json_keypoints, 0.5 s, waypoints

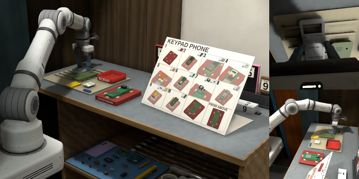R 677 326 32, 0 0 -100, -1 -100 0, 57. Camera -701 -1145 665, 72 59 -35, 64 -77 1
{"arm": {"points": [677.5, 326.1, 152.1, 677.3, 364.2, 31.9, 676.7, 287.1, 32.2]}}

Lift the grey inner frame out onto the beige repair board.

{"arm": {"points": [677.4, 326.0, 149.3, 677.8, 371.7, 29.1, 676.2, 279.5, 29.4]}}
